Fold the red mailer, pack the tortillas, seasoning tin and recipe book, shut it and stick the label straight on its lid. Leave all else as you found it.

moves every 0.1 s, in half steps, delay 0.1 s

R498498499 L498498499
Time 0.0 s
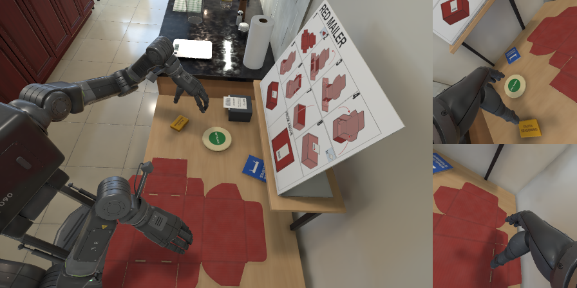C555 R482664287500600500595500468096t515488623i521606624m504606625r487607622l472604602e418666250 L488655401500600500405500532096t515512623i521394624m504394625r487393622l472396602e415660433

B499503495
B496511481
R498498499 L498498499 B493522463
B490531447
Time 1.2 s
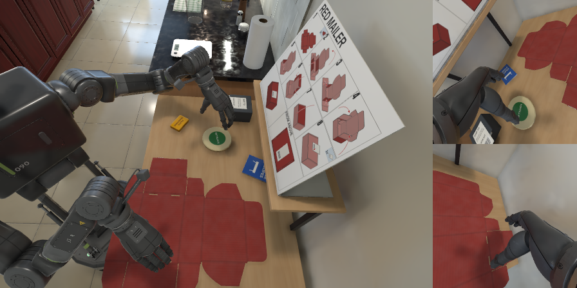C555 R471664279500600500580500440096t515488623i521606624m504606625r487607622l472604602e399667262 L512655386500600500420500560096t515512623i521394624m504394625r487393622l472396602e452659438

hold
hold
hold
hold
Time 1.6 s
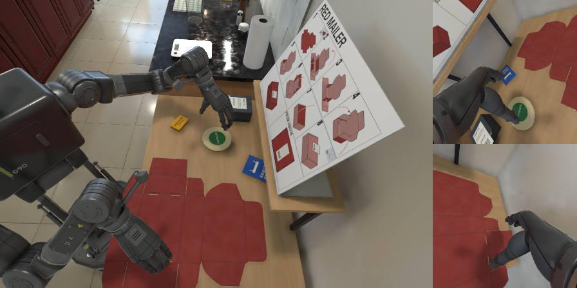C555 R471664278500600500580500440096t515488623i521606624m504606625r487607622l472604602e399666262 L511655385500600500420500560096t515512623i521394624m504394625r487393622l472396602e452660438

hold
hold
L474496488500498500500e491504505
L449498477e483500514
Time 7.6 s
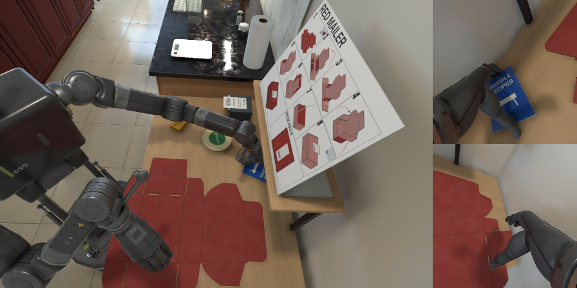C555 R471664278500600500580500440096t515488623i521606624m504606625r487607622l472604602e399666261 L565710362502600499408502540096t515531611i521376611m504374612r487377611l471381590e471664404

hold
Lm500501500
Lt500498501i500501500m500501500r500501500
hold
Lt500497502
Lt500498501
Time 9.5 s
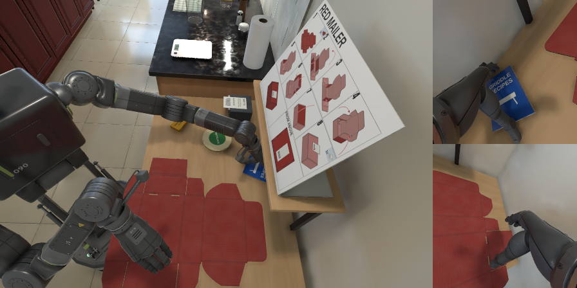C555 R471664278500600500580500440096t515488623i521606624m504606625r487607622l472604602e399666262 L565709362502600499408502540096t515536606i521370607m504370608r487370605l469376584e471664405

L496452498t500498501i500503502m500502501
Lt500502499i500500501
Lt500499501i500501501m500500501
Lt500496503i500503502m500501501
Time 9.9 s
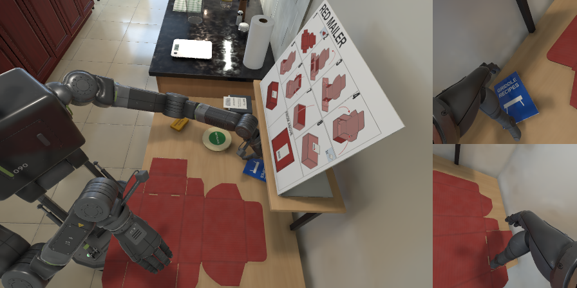C555 R471664278500600500580500440096t515488623i521606624m504606625r487607622l472604602e399666261 L565700362502600499408502540096t515533609i521373610m504372609r487371607l470377585e472661406

L498500499t500501500i500501500m500499500r500501500
L500518500t500501500m500501501l500500501
L503540499502500501500t500501500i501500500m500502502r500502502
L503548499t500498501i500501501m500501500l501502502
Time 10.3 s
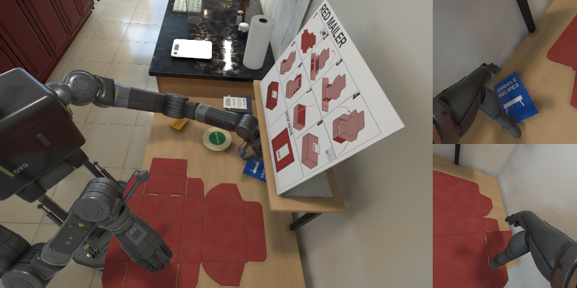C555 R471664278500600500580500440096t515488623i521606624m504606625r487607622l472604602e399666261 L565700362502600499408502540096t515532610i521375611m504372610r488372607l470377585e472661406

L501540498t500499501i500501501m500502502r500501501
L498522499t500498501m500501500
Lt500495503i500502501m500502501
Lt500501500i500499500m500500501
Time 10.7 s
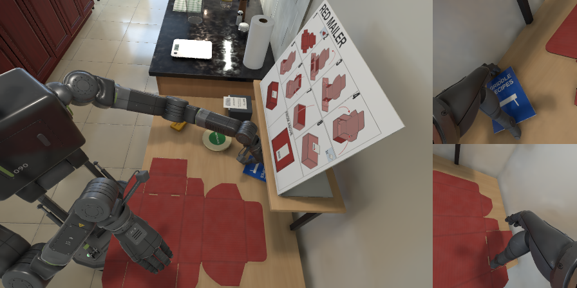C555 R471664278500600500580500440096t515488623i521606624m504606625r487607622l472604602e399666261 L566710361501600500408501540096t515532611i521375611m504374612r488374608l471381590e472663403

Lt500502499i500502502m500502502r500502502l501503503
L497498501t500503498i500504504m500504504r500505504l501505505
Li500506504m500505504l500505505
Li500506504m500505504r500505504l500505504
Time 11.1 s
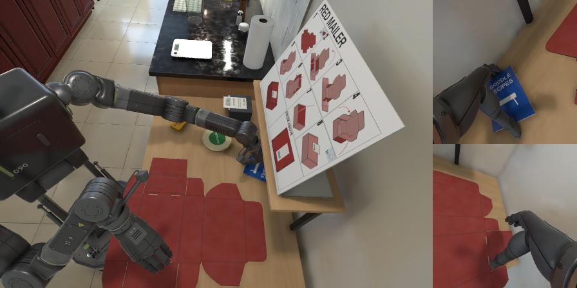C555 R471664278500600500580500440096t515488623i521606624m504606625r487607622l472604602e399666261 L566710362501600500408501540096t515532610i521377613m504376614r488376610l472384593e472663403

Li500506504m500506504r500505504l500505504
Lm500507504r500505503l500505504
Li500499500m500507504r500505504l500505503
Lm500508504r500505503l500504503
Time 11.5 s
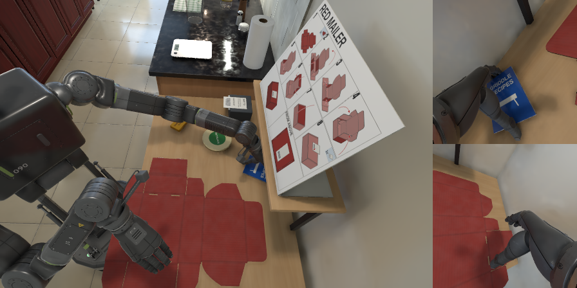C555 R471664278500600500580500440096t515488623i521606624m504606625r487607622l472604602e399666262 L566709361502600499408502540096t515533610i521383617m504378617r488382615l472390598e472664403

Lm500508504r500504503l500506504
Lm500509504r500503502l500504502
Lm500509504r499500500l500504503
Lm500509504r500499499l500504502
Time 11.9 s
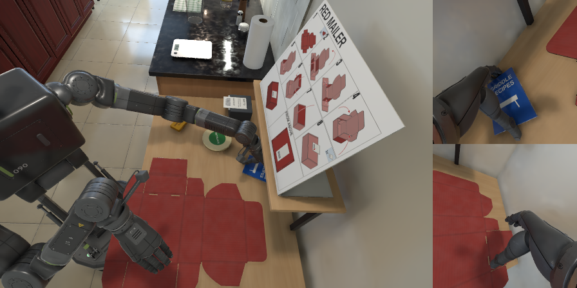C555 R471664278500600500580500440096t515488623i521606624m504606625r487607622l472604602e399666262 L566709361503600499408503540096t515533610i521381617m504380619r488387618l472397603e472664404

Lm500509504l500504502
Lm500509504l500499500
Lm500510504
Ll500499500
Lm500511504l500504502
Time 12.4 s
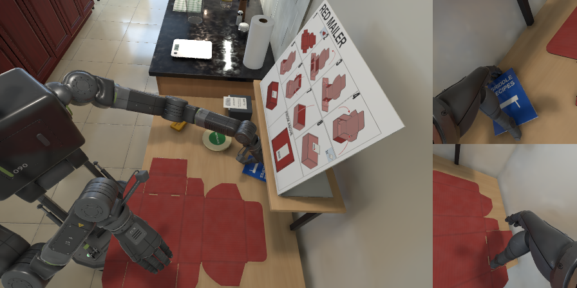C555 R471664278500600500580500440096t515488623i521606624m504606625r487607622l472604602e399666262 L566709361503600499408504540096t515533610i521381617m504381620r488386617l472400605e472664404

hold
hold
Lm500511504l500503502
Ll500504502
Lm500511504l500504502
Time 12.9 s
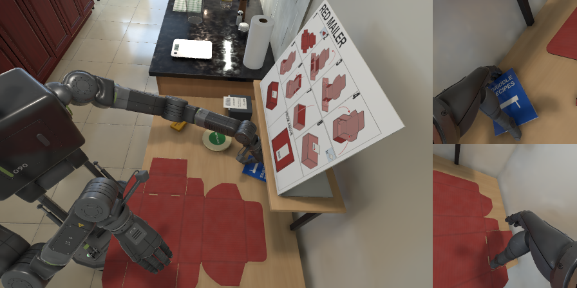C555 R471664278500600500580500440096t515488623i521606624m504606625r487607622l472604602e399666262 L566708361504600499408504540096t515533610i521381617m504382621r488386617l472404607e472664404

Lm500511504l500505502
Lm500511504
Lm500511504l500505501
Lm500512503
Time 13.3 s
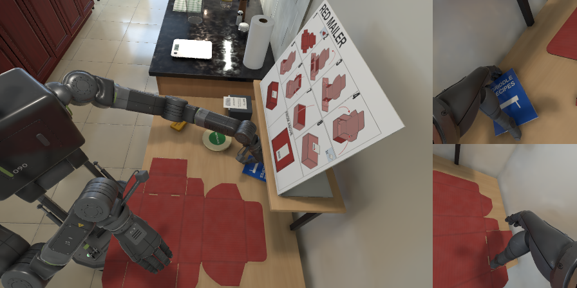C555 R471664278500600500580500440096t515488623i521606624m504606625r487607622l472604602e399666262 L566708361504600499408504540096t515533610i521381617m504383622r488386617l472410609e471664404

Ll500503500
Ll500503499
Ll500504500
Lm500510503l500504500
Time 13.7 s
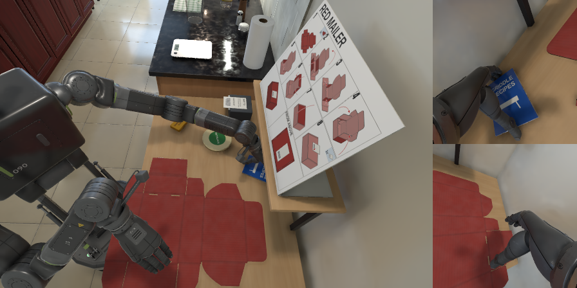C555 R471664278500600500580500440096t515488623i521606624m504606625r487607622l472604602e399666262 L567708361504600499408504540096t515533610i521381617m504385622r488386617l472415610e471664404

Lm500506502l500505500
Lt500497502i500505502m500505501l500476492
Lt500494504i500507503m500506501r500501500
hold
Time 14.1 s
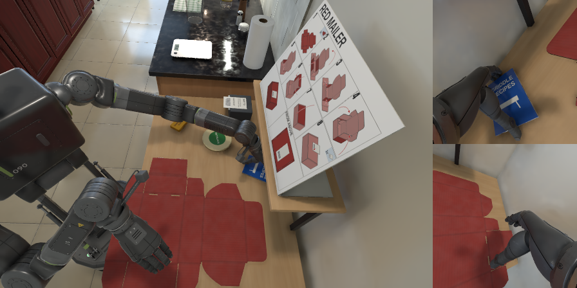C555 R471664278500600500580500440096t515488623i521606624m504606625r487607622l472604602e399666262 L566708361504600499408504540096t515532610i521382617m505385622r488386617l472415609e471664404

Lt500497502i500502501m499507502
Lr500499500
Li500501501
Lt501498501i500503502m499508503l500501500
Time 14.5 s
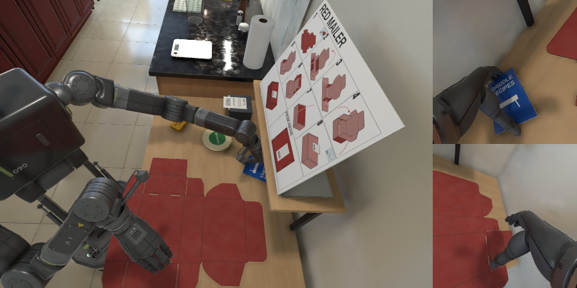C555 R471664278500600500580500440096t515488623i521606624m504606625r487607622l472604602e399666262 L566708361504600499408504540096t515529613i521386619m505385622r488386617l472395602e472664404

Lt500499501i500506503m500509503r500502501
Lt500498501i500508503m500511503r500503501l500501501
Lm500511503
hold
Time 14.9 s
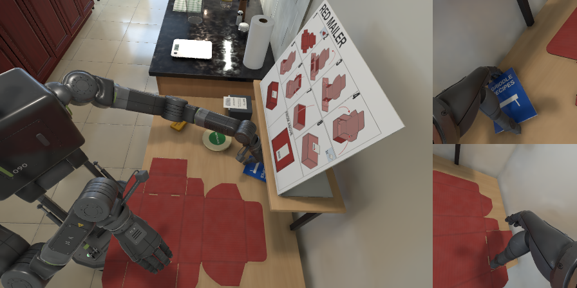C555 R471664278500600500580500440096t515488623i521606624m504606625r487607622l472604602e399666262 L566708361504600499408504540096t516527615i521386619m505385622r488385617l473398604e472664404

L493510506502494505500
L491510516502486505500
L486510531502474505500
L482510545502464505500
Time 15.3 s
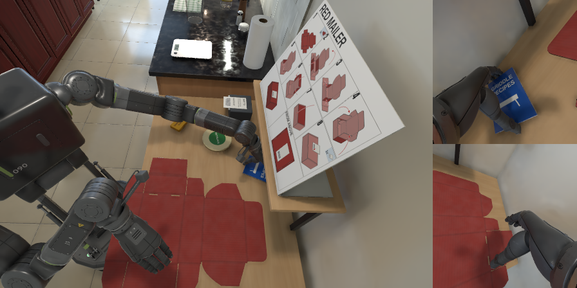C555 R471664278500600500580500440096t515488623i521606624m504606625r487607622l472604602e399666262 L566708362504600499407504537096t516526615i521386619m506385622r488386617l472397603e471664404

L481510551502458505500t498499500i499507503
L482510554502454505500
L481510553502454505500
L481510553500454504500
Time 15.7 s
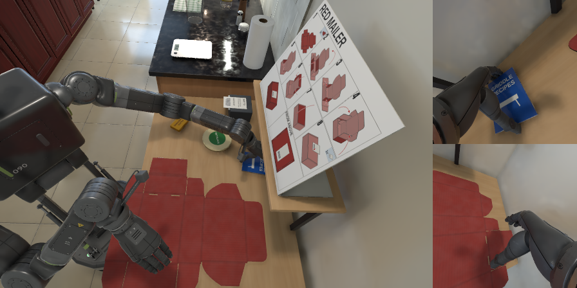C555 R471664278500600500580500440096t515488623i521606624m504606625r487607622l472604602e399666262 L564708370504600499401504512096t516526614i521386619m506385622r488386617l472397603e468666410

L481510553500454504500
L481508553502454505500
L481508551502454505500
L481508551499454506500e497498507
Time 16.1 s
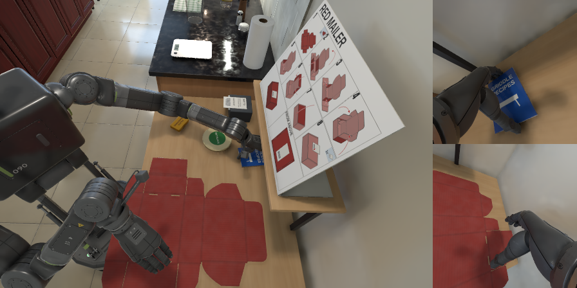C555 R471664278500600500580500440096t515488623i521606624m504606625r487607622l472604602e399666262 L561708380504600500402504483096t516526614i521386619m506385622r488386617l472397603e465667414

L481510551499454506500
L481510553500454504500m498511504r500503501
L483510547500458504500
L485510539499466506500
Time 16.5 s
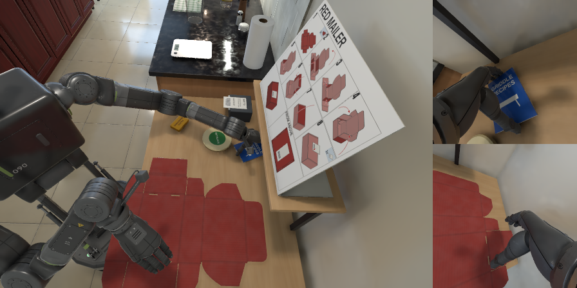C555 R471664278500600500580500440096t515488623i521606624m504606625r487607622l472604602e399666262 L558708389504600501411504455096t516526614i521386619m506385622r488386617l472397603e465667416

L488510527498476505500t499500500i500503501m499505501r500501501
L491510516498486505500t501500500i500499500m500500499r500499500
L492510507t500501499i500499499m500499499r500499499l500499499
Lt500502499i500498499m499499499r500498498l500498499
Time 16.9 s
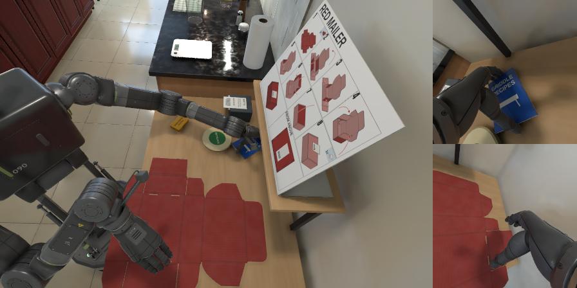C555 R471664278500600500580500440096t515488623i521606624m504606625r487607622l472604602e399666262 L557708394504600502419504442096t516527614i522385619m507385622r488385617l472397603e464667416

Lt499504498i500499499m499499499r500498498l500497498
Li500498498m499498498r500498498l500497498
Lt499507493i499492493m498491492r500492494l500490492
Lt499504496i499493494m497490491l498484487
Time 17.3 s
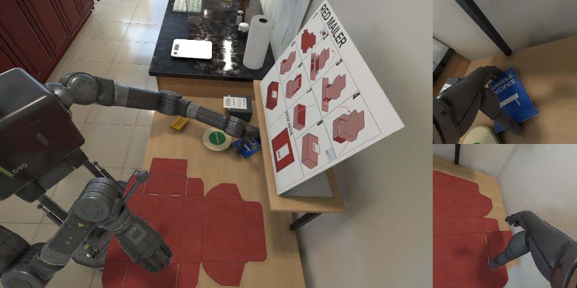C555 R471664278500600500580500440096t515488623i521606624m504606625r487607622l472604602e399666262 L557709395503600502419503441096t516530613i522383618m507382619r488383615l473395602e464667415

Lt499501499m497491492r500494496
Lm498498498
L496480498m500502501
L496456498t500499501m500503502l500499499
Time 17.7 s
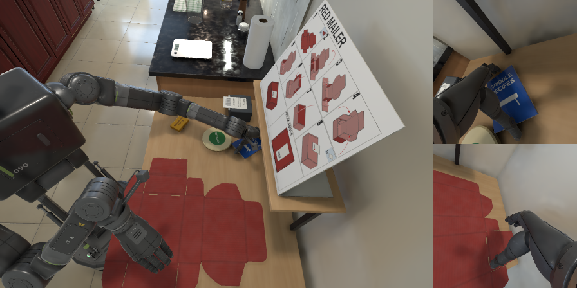C555 R471664278500600500580500440096t515488623i521606624m504606625r487607622l472604602e399666262 L556710395501600501420502440096t515533610i521376612m504372610r488375610l471380589e464667415

L498434499
L498428499m500501501
L497440501
L497466501
